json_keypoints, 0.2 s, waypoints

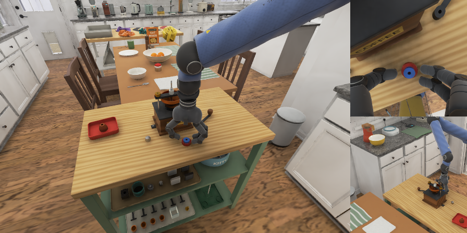R 623 -74 22, -1 -1 -100, -22 -98 1, 49, tips 0 -37 159, 15 34 160, -15 35 160. Base. Head -3 38. Camera 142 -7 525, 79 -3 -62, -4 -100 0
{"arm": {"points": [623.6, -73.6, 141.7, 630.4, -40.9, 21.4, 615.5, -107.9, 21.9], "thumb": [0.0, -36.6, 159.2], "index": [15.2, 34.3, 159.9], "middle": [-15.2, 34.7, 160.4]}, "base": [0.0, 0.0, 0.000], "head": [-0.044, 0.660]}

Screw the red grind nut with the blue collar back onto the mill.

{"arm": {"points": [622.9, -73.7, 122.6, 630.4, -41.3, 2.3, 614.5, -107.8, 2.8], "thumb": [0.0, -36.5, 159.2], "index": [15.2, 33.7, 159.8], "middle": [-15.2, 34.1, 160.3]}, "base": [0.2, 0.4, 0.000], "head": [-0.041, 0.661]}
